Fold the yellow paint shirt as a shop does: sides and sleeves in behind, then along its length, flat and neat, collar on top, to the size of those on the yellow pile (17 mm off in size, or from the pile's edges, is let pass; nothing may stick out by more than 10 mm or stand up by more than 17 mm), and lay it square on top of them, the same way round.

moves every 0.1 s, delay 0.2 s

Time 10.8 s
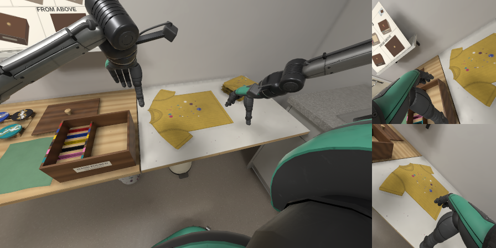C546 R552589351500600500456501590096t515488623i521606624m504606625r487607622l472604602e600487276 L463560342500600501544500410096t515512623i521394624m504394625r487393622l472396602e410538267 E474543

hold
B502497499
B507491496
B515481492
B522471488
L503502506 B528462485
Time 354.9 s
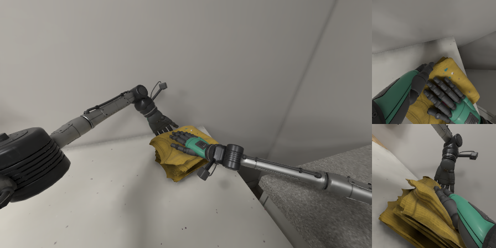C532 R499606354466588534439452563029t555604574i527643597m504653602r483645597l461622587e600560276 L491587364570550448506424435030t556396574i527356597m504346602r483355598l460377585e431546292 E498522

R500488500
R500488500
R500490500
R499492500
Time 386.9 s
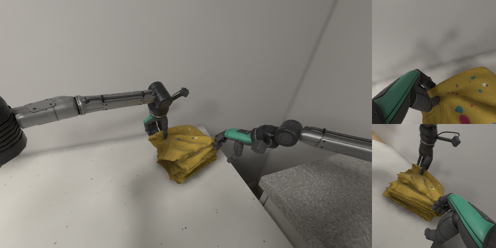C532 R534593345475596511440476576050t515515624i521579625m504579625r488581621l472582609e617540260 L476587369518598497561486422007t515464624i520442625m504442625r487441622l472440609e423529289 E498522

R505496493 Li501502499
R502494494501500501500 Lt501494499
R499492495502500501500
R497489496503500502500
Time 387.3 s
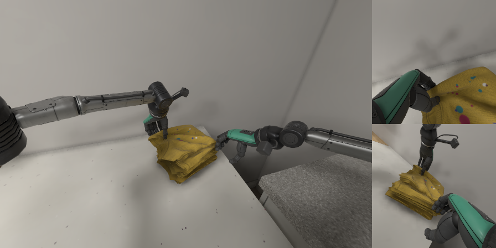C532 R536592342473596511440475576050t515515624i521579625m504579625r488581621l472582609e619540257 L476587369518598497561486422007t515464624i521442625m504442626r487441622l472440609e423529289 E498522

R495486495503500502500
R493485494503500502500
R492487494504500502500 Li499502500m501502499
R491490494504500502500
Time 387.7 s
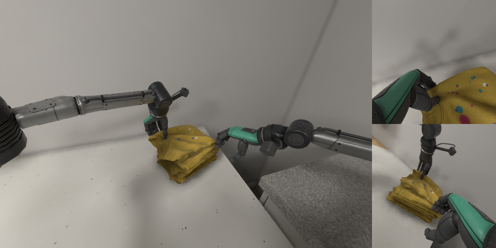C532 R533586340471594516441469574050t515515624i521579625m504579625r488581621l472582609e620540254 L476587369518598497561486422007t515464624i521442625m504442626r487441622l472440609e423529289 E498522

R490492495504501502500 Lm500502498
R489493496504501503500t500501500r500498500l500499500 Li500503499
R487494497505500504500i500499500m500499500 Lt500494498
R485494498505500504500t500502500i500498500m500498500l500498500
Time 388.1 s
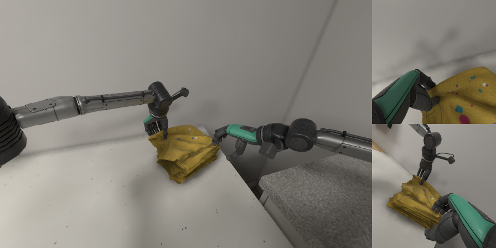C532 R530583339468592521442464573050t515515624i521579625m504579625r488580621l472582609e621540253 L476587369518598497561486422007t515464625i521442626m504442625r487441622l472440609e423529289 E498522

R484494498505500503500t500505500r500498500
R483494499505500503500t500502500i500498500m500498500l500498500
R482495500505500503500t500503500i500498500r499498500
R482496501506501504500t501508499i500495500m500497500r499497500l500498500e496504508
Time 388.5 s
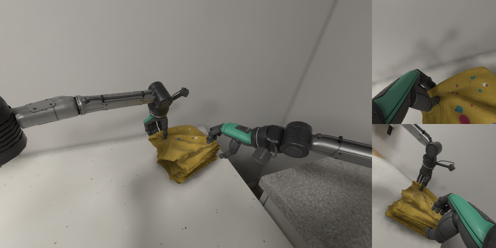C532 R522580338463589528445455570044t515518624i521577625m504577625r488578621l472579609e620541255 L477587369518598497561486422007t515464624i521442625m504442625r487441622l472440609e423529289 E498522

R482497500505501504500t500501500i500499500m500499500r500498500
R482497500505500504500t500505499i500497499m500497499r500497500l501497500 Lm500503500
R483497500505500503500t499498500i500499500m500498500
R484498499505500503500t500503500i500498500m500499500r500499500
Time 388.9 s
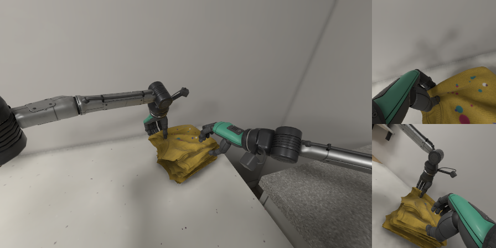C532 R516579339460585534447448567037t515522624i521574625m504575625r487575621l472577609e618543258 L477587369518598497561486422007t515464624i521442625m504442625r487441622l472440609e423529289 E498522

R485499498505501503500t500507499i500496500m500499500 Lt500495499
R486501498505501503500t500498500i501500500
R487502498504500502500
R488504498504500502500t500494501i500502500 Lt500494498
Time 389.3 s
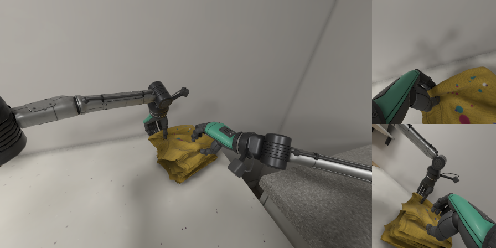C532 R509578339456580541450441563033t515524624i521572625m504573625r487574621l473576609e616549261 L476587369518598497561486422007t515464625i521442625m504443626r487441622l472440609e423529289 E498522

R489505497504500502500 Lm501502498
R490507497503501502500
R491507497503501502500
R492507497503500502500 Lm500502499
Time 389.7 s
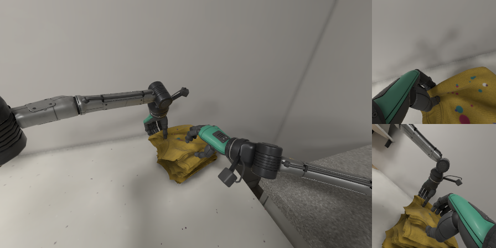C532 R505580338455577544452437561037t515520624i521573625m504573625r487574621l473576609e614554262 L476587369518598497561486422007t515464624i521442625m505442625r487441622l472440609e423529289 E498522

R492506497503500502500
R493506498
R496504499501500501500
Lm499502499
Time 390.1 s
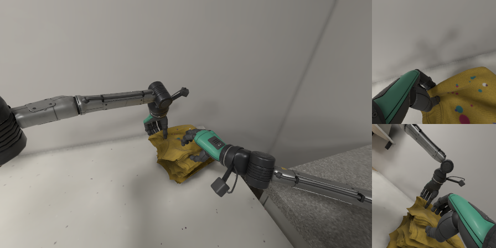C532 R502583337453575547454434559038t515520624i521573625m504573625r487574621l473576609e612560263 L477587369518598497561486422007t515464624i521442625m505442625r487441622l472440609e423529289 E498522

hold
Lm500502500
Li501502500
hold
Li500502499m500502499
R500500500
hold
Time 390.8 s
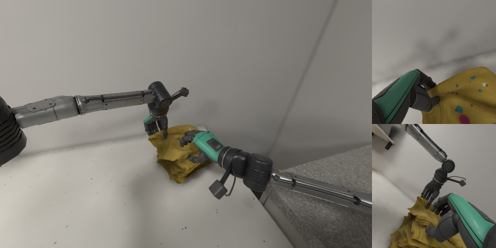C532 R501583337452574548454433558038t515520624i521573625m504573625r487574621l473576609e612560263 L476587369518598497561486422007t515464624i521442625m504442625r487441622l472440609e423529289 E498522

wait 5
Lt500495499
hold
hold
R500501501 Li499502500
R500502501501501499500
R499503502
R498503503 Li500503499
R497502504
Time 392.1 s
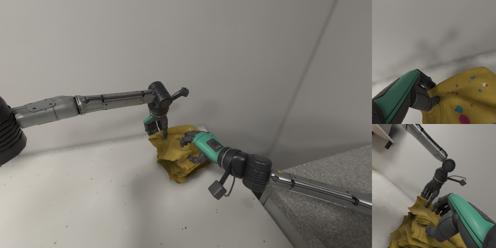C532 R501584337453574548454433558038t515520624i521573625m504573625r487574621l473576609e611561263 L476587369518598497561486422007t515464625i521442626m504442625r487441622l472440609e423529289 E498522

R496501505
R495500506 Li500502499
R495500506 Lm501502499
R495500507 Lm501502498
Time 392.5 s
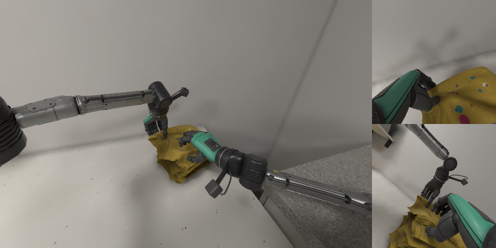C532 R500585339453574548454433558038t515520624i521573625m504573625r487574621l473576609e610562265 L476587369518598497561486422007t515464625i521442626m504442625r487441622l472440609e423529289 E498522

R494499506
R495499506
R496500505
R496500504 Lm499502499
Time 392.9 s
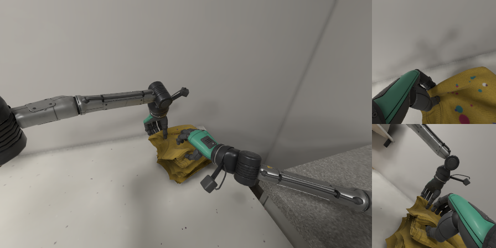C532 R498585342454574548454433558038t515520624i521573625m504573625r487574621l473576609e608563267 L477587369518598497561486422007t515464625i521442625m505442625r487441622l472440609e423529289 E498522

R497499503e497497505
Lt500496498m499502500
R500499501
hold
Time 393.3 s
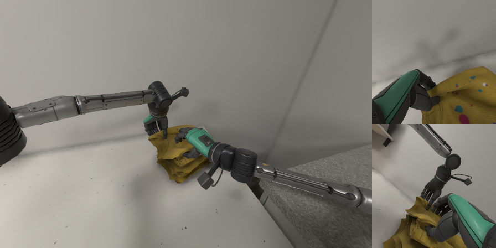C532 R496584343454574549454433558038t515520624i521573625m504573625r487574621l473576609e606562269 L477587369518598497561486422007t515464624i521442625m504442625r487441622l472440609e423529289 E498522

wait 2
Lm501502499
Rt500501500i500501500m500501500r500497500l500497500 Lt501495499
R500500499t500507499i500498500m500499500r500495500l500495500
R500501498t500502500i500499500r500499500l500498500 Lm500502500
R501501498t500503500i500496500m500496500r500498500l500499500
R501502498t500503500m500496500r500497500l500497500 Lt500495499
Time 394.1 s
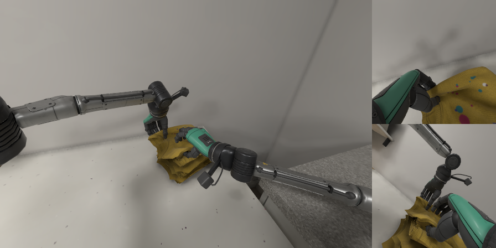C532 R496585343453574548454433558034t515524624i521572625m504573625r487570621l473572609e607562268 L476587369518598497561486422007t515465624i521442625m504442625r487441622l472440609e423529289 E498522

R501502498i500496500m500496500
R501502498t500504500i500496500m500496500r500496500l500496500
R502501498m500496500r500497500l500497500
R502501498t500503500i500496500m500496500r500496500l500496500 Lm500501499
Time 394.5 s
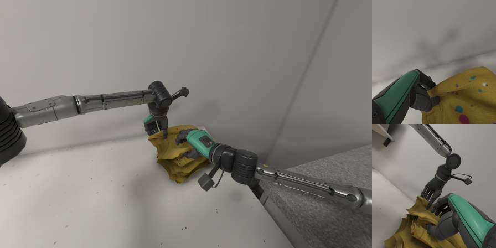C532 R497585343454574548454433558026t515526624i521568625m504568625r487568621l473569609e607562268 L476587369518598497561486422007t515464624i521442625m504443626r487441622l472440609e423529289 E498522

R501501499t500503500m500496500r500497500
R500501499t500503500i500496500m500496500r500496500l500496500 Lt500494499
R501501498t500503500i500496500m500496500
R501502498t500503500i500496500m500496500r500496500l500496500
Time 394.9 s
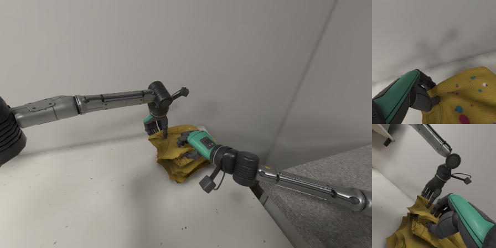C532 R497586342454574549454433558017t515531624i521563625m504562625r487563621l472564609e607563267 L476587369518598497561486422007t515464624i521442625m504442625r487441622l472440609e423529289 E498522

R501502498t500504500i500496500
Rt499500500i500501500m500501500r500497500l500497500
Rt500508498i500496499m500498499r500495500l500495500 Li501502499
Rt501516495i500492498m500495499 Lt501496498
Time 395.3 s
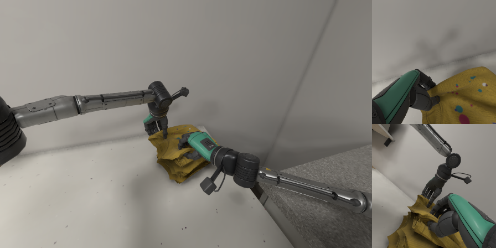C532 R498587341453574549454433558010t515534624i521559625m504559625r487559621l472561609e608563266 L477587369518598497561486422007t515464625i521442625m504442625r487441622l472440609e423529289 E498522

Rt502519493i499489497m500494498
Rr500498500l500498500 Lm501503499
Rt502511496i500492497m500496499r500498500 Lt500496499i499502500
Rt501508497i500493497m500497499
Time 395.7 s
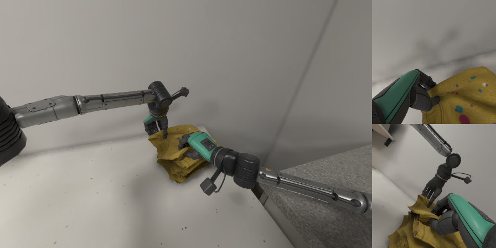C532 R498587341453574549454433558000t515541622i520557625m504556624r487554622l472555609e608563266 L476587369518598497561486422007t515464624i522442625m504442625r487441622l472440609e423529289 E498522

Rt501506498i500494498l500499500 Lm500502499
Rt500502500i500496499m500499500r500499500
R501500499499500501500t500501500i500497499 L500498499t500495499m499502499
R502500498t500500501i500498499l501499500 L500496499
R502500497t500499500i500498500r500499500 L501495498
R502500497t500499500 L502494497m500501500
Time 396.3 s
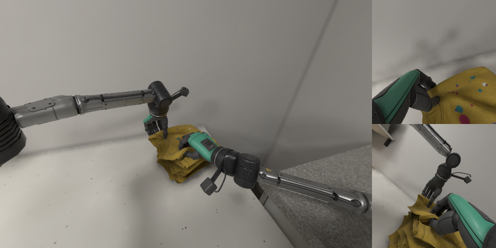C532 R498587341453574548454433559001t515540623i521557625m504556625r487552622l472554609e608563266 L477587369518598497561486422007t515464625i521442626m504443625r487441622l472440609e423528289 E498522

R502500497t500499500l500499500 L502494496i499502499
R503500496 L502494496
R502499496i499500500 L502495496
R502498496t500500501 L502495497
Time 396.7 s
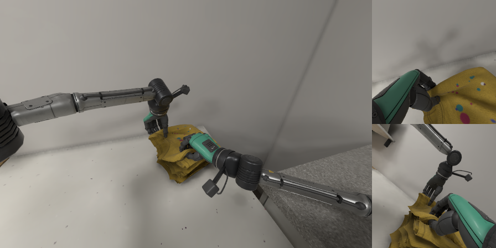C532 R499587339453574548455433559003t515538624i521556625m504555625r487551622l473553609e609563265 L478584367518598497561486422007t515464625i520442625m504442625r487441622l472440609e423527289 E498522

R502496497 L501496497
R502494497m500500501r500499500 L501497497
R502493496i500499500m500499501r500498500l500499500 L502498496t500496499i501502500
R502493495m500499500 L503499496
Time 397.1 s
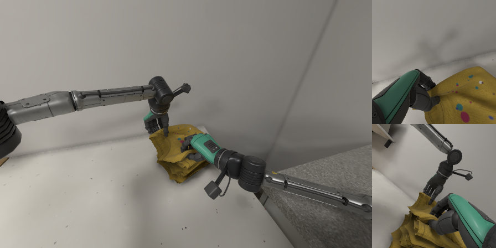C532 R500586338453574548455433559003t515537625i520556625m504555625r487551622l473553609e610562264 L478583366518598497561486422007t515464625i520442625m504442625r487441622l472440609e422527289 E498522

R503494495t500501500i501498500l500498500 L503499495
R503495496m500499500r500499500 L503499495
R503497495t500502499 L502500495i500502499m501502499
R502498495m500498500r500499500l500499500 L503500495
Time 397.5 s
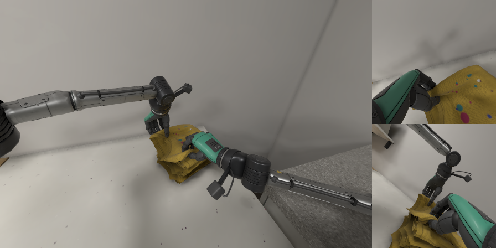C532 R501583337453574548455433559002t515537625i521555626m504554625r487549622l472551609e612561263 L479583365518598497561486422007t515464625i521442626m504442626r487441622l472440609e422526289 E498522

R502499495i499498499 L503500495t500496499
R502499496 L503499496m500501499
R502499496 L502500496i499502499
R502499497i500499500 L502500497
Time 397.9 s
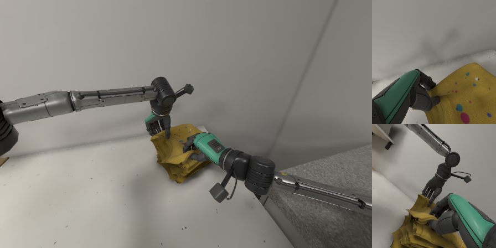C532 R502583335453574548455433559002t515537624i521555625m504553626r487548622l472550609e613560261 L480583363518598497561486422007t515464625i521442625m505442625r487441622l472440609e422526288 E498522

R502500498 L501500498
R501500498 L501499498t500497499
Lm499501500
hold
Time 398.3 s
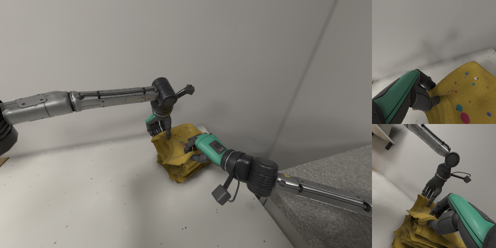C532 R503583334453574548455433559002t515537624i521555626m504553626r487548622l472550609e613560260 L481583362518598497561486422007t515464625i521442625m504442625r487441622l472440609e421526288 E498522

Li500502500
hold
L500500500
Lm501502499
hold
R500500500500500499500 L500500500499500499500
hold
R500500500499500498500 L500500500497500498500t500496498i501501499
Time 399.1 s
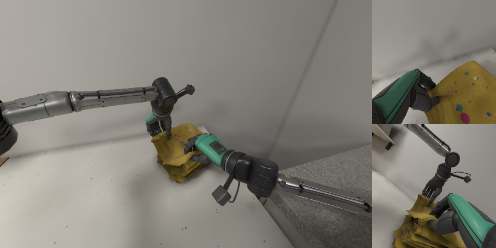C532 R503583334453574548454433559002t515537624i521555626m504553626r487548622l472550609e613560260 L481583362518598497561486422007t515465625i521443626m504442625r487441622l472440609e421526288 E498522

R500500500498500498500 L499501500496500496500m500501500
R500501500497500498500 L499502501494500494500
R500502500497500497500 L498502502493500494500t500498499i500501500r501501500
R500501500496500497500 L499502502492500493500t500496499i499502499r501506500l500505500
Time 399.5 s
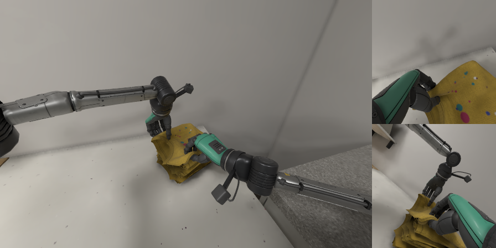C532 R503584334455577546453436560002t515537624i521555626m504553626r487548622l472550609e613558261 L481583362523597491560478423007t515464624i522442625m504442625r487441622l472440609e421528289 E498522

R500501499496500497500 L499502501491500492500t501492498i499504499m500502499
R500502499495500496500 L499503501491500492500t501488497i499506498m500503499
R500502500496500496500 L498503502491500492500
R500501500496500497500 L498503502491499493500t501490497
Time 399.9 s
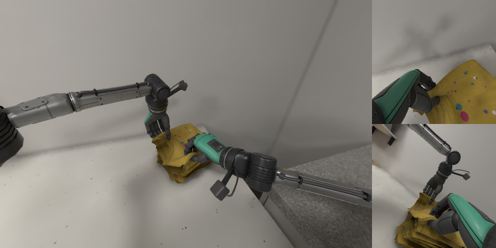C532 R503584334458580542450441563002t515537624i521555626m504553626r487548622l472550609e613555263 L481584362532593481558465426006t515464624i521443625m504443625r488446622l472444609e421530289 E498522

R500501500496500497500 L499502502492499493500t501492498i500504499l500501500
R500501500496500497500 L500502501493500494500t501494498i500503499m500502499
R500500500497500497500e499491504 L499502501494500495500t500496499m500501500r500501499
L499502500496500496500t500497499i500502500
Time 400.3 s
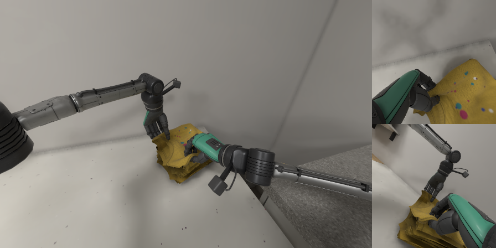C532 R503585334462585537448447567002t515537624i521555626m504553626r487548622l472550609e612553265 L481585363541586470554450432006t515464624i521443625m504443625r488447622l472445609e423533290 E498522

R500500500499500499500 L500501500497500498500
Lt500497499i500501500
Lr500501500
Lt500497500l501501500
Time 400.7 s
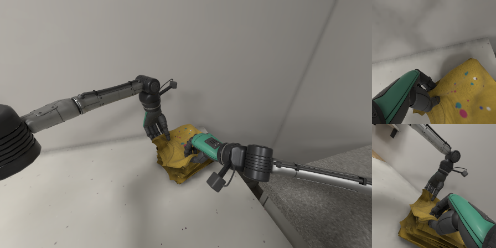C532 R503586334464586535446450568002t515537624i521555626m504553626r487548622l472550609e612552266 L480586363545582465551444435007t515465624i521443625m504443625r488447621l472446609e425535291 E498522

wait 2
Lr500501500
L499500500501500500500t500497499
R500500499 L499500499504500502500t500499499i499500500m500499500r500498500l499497500
L499499499508499505500t500501499i500498500m500497500r500493500l500494500
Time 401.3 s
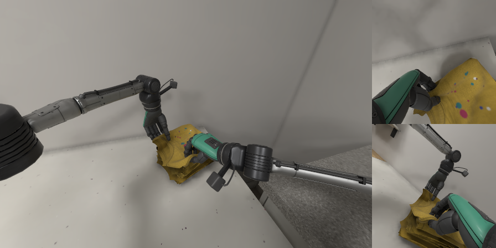C532 R503586334464586535446450568002t515537624i521555626m504553626r487548622l472550609e612552266 L480586363545582465551444435007t515465625i521443625m504443625r488448622l473447609e425535290 E498522

L499499500510500507500t500503500i500496500m500496500r500490500l500492500e492490497
L500499500510500508500t500502500l500493500
L499499500509500508500t500504500i500496500m500496500r500494500l500492500
L499499500508500507500i500497500l500495500
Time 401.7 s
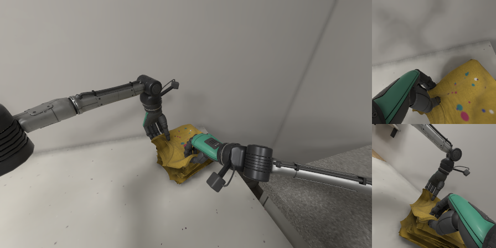C532 R503586334464586535446450568002t515537624i521555626m504553626r487548622l472550609e612552266 L480586363539589474555456429013t515468625i521440625m504439625r488440621l473440609e422532289 E498522

L499500501507500506500t500505499i500496500m500496500r500496500l500495500
L500500501506500505500t500504499
L499500501506500504500t500506499i500496500m500496500r500496500l500496500
L499500501505500504500t500505500i500496500m500496500r500496500l500496500
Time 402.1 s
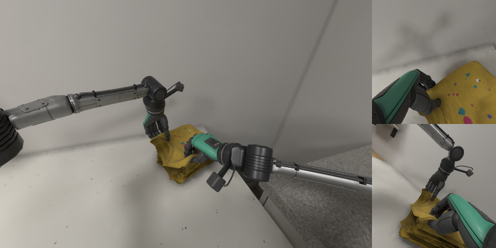C532 R503586334464586535446450568002t515537624i521555626m504553626r487548622l472550609e612552266 L479586364530594485559469425022t515472624i521435625m504435625r488435622l472433609e421530289 E498522

L499500501505500504500t500505500i500496500m500496500r500496500l500496500
R500500500498500499500l500501500 L499500501504500503500i500495500m500496500r500495500l500496500
R500499500494500496500t501500500i500501500m500503500r500504500l500505500 L498500501504500503500t500502501m500497500r500497500l500497500
R500499500492500494500t500497500i500504500m500506500r500510500l499508500 L498500502503500502500t500504501i500496500m500496500r500496500l500496500
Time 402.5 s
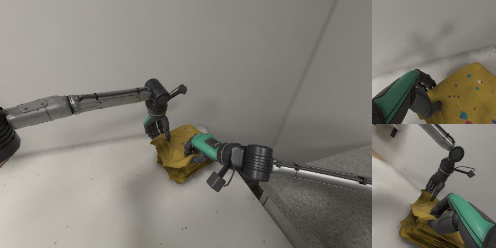C532 R503586333464587535446450568002t515537624i521555626m504553626r487548622l472550609e612551266 L479586365525597492560478423033t515478624i521431625m504430625r488430622l472428609e420529289 E498522

R500498499492500493500t500496500i500505500m500507500r501508499l500509500 L498499502502500502500
R500499498493500494500t500498500i500503500m500504500r500507500 L498500502501500501500t501504500i500496500m500496500r500496500l500496500
R501498498495499495500t500498500i500503500m500503500r500505500l500506500 L499500502502500501500t501504500
R501499499495500496500t500497500i500503500m500503500r500506501l500506500 L498500502502500501500t500504500i500497500m500497500r500497500l500496500
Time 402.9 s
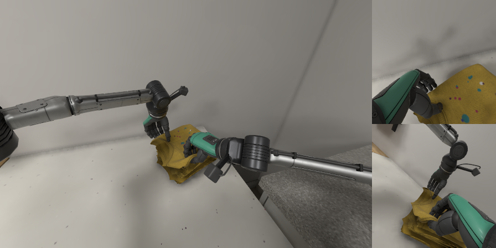C532 R503586333471592525443462573010t515534624i521559626m504559625r488557621l472559609e610547270 L478586366522597495561483423042t515482625i521426625m504426625r488425622l472424609e420529288 E498522

R501499499496500497500i500503500m500503500 Lt500504500i500497500m500497500r500497500
R501500499496500497500t500497500i500503500m500503500r500503500l501503500 L499500501501500501500
R501500499497500498500t500497500i500503500m500503500r500503500l501503500
R501499498497500498500t500497500i500503500m500503500r500503500l500503500 L500500500
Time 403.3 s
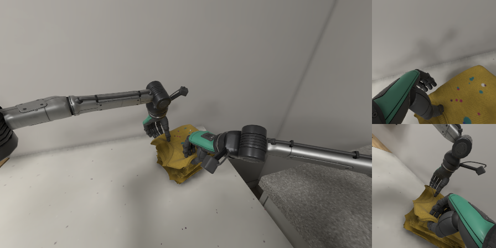C532 R504586332476595519441471575017t515531624i521563626m504563625r488564622l472565609e609544272 L477586367521598498561485422051t515488625i521421625m504422626r488421622l472419609e420529288 E498522

R501499498498500498500t500497500i500503500m500503500r500503500l500503500 Lt500499500
R501499498498500498500t500497500i500503500m500503500r500503500l500503500
R501500499498500498500t500497500i500503500r500503500l500503500 Lt500498500
R501500499498500498500t500497500i500503500m500503500r500503500l500503500 Lt500498499
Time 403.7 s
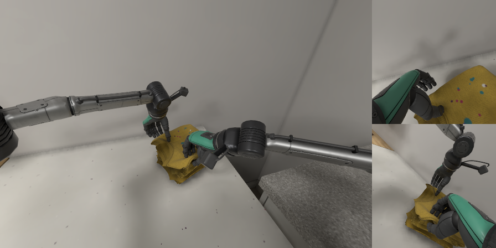C532 R504586332479596516440475576023t515528624i521566626m504566625r488567622l472569609e608543272 L477586367520598498561486422052t515488625i521421625m504421626r488421622l472419609e420529288 E498522

R501500499498500499500t500497500i500503500m500503500r500503500l500503500
R501500498
R501499499 Lt499499500
R500499499500500499500
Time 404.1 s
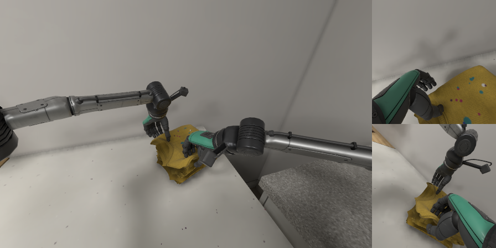C532 R505586331481597513439478576031t514524624i521570626m504570625r488571622l472572609e608543273 L477586367520598498561486422050t515486624i521421625m504421626r488421622l472419609e420529288 E498522

hold
R500500500
Lt500499501
hold
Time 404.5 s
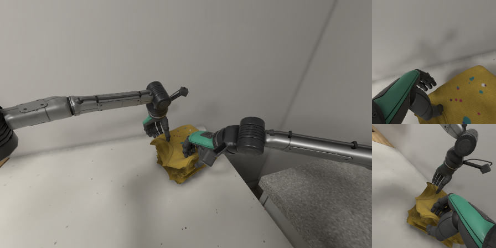C532 R505586331481597513439479577032t514524624i521571626m504571625r488571622l472573609e608543273 L477586367520598498561486422049t515485624i521421625m504421626r488421622l472419609e420529288 E498522

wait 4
Lt500501500
hold
hold
R500499500i500499500r500499500 L500499500l500499500
R500495500t501496500i500504500m500504500r500504500l500504500e501494500 L500495500
R500490499r500504500 L500490500
R500487499 L500486500
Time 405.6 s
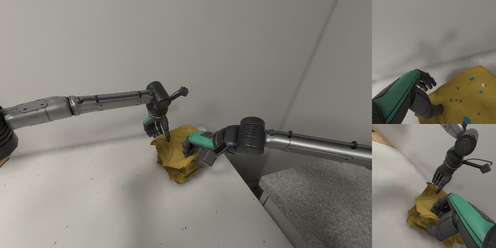C532 R505585331481597513439478577036t515522624i521573626m504573626r488573622l472575609e608542273 L477585367520598498561486422049t515485625i521421625m504421626r488421622l472418609e420528288 E498522

R501486499 L500484500500500501500
R502487499t500499500 L500484500499500500500
R504489498500501501500 L500485500498500499500e502492499
R506492497 L499487500496500497500
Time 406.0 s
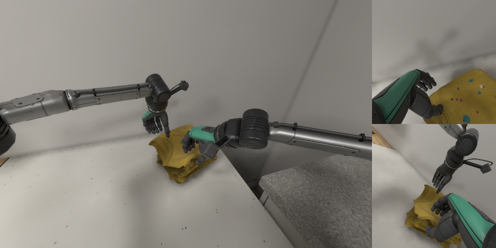C532 R505580330481597513439478576040t515520624i521575626m504575626r488575622l472577609e608539272 L477580367520598497561485422049t515485625i521421625m504421626r488421622l472418609e421526288 E498522

R508492496501500501500 L498488499495500496500
R510493496502499501500 L496489498494500495500
R513494496502500501500 L495490498494500495500
R515495495501500501500 L494491498494500496500
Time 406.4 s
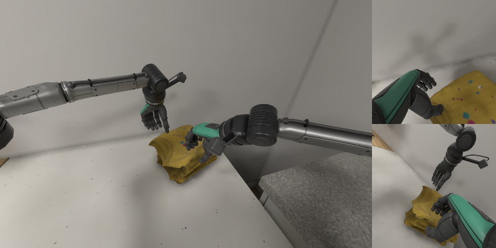C532 R509577329480597514440476576040t515519624i521575626m504575626r488575622l472577609e611539269 L476574366526596490560476424049t515485625i521421625m504421626r488421622l472418609e421525288 E498522

R516496494501500501500 L494493497495500496500
R516497494501500501500 L493494496495500496500
R516498494501500501500 L493496496496500497500
R514499495501500501500 L494498496496500497500
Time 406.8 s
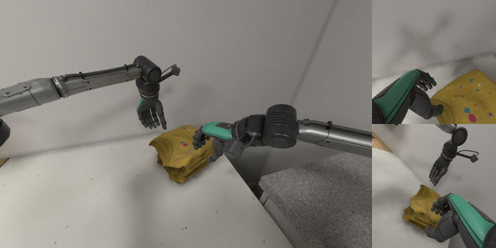C532 R515575327478596516440474576040t515519624i521575626m504575626r488575622l472577609e616539262 L474572365531594484559468426049t515485625i521421625m504421626r488421622l472418609e419525287 E498522

R512499496 L496499497497500497500
R508500498 L497500498
R503500499500500500500 L499500499499500500500
L500500500
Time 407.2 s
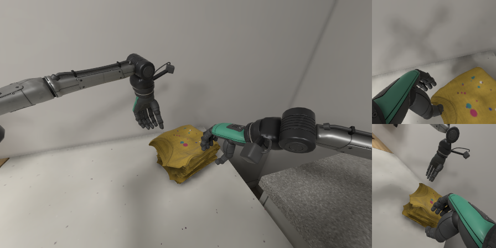C532 R520575326478596517441473576040t515519624i521575626m504575626r488575622l472577609e619539257 L472571363534592480557463427049t515485625i521421625m504421626r488421622l472418609e417525287 E498522

hold
hold
L500499498504500503500
L501498497508500506500
